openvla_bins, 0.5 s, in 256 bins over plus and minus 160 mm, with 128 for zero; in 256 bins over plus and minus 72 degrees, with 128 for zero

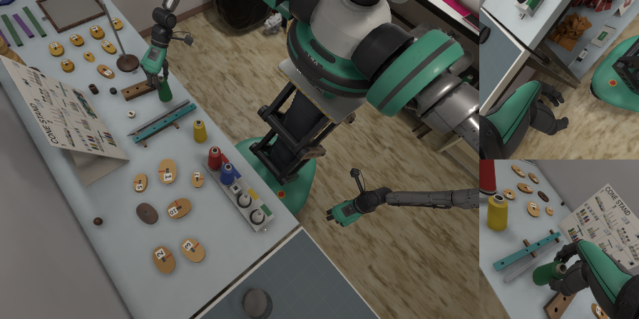R -294 -290 999, -8 41 91, -45 80 -40, 34, tips 15 20 124, 24 69 125, 6 69 125, -10 40 61, -21 40 55. L 379 200 1020, 23 26 94, 89 -45 -9, 30, tips 15 -24 124, 24 -69 125, 7 -69 126, -10 -40 66, -22 -39 59. Base. Camera 1698, 7 -41 -91

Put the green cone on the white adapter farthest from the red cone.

165 189 68 126 126 123 51 128 128 128 128 128 128 128 128 128 128 129 126 128 128 126 128 128 128 128 128 128 82 128 128 128 128 128 128 128 128 128 128 128 128 128 128 128 128 128 128
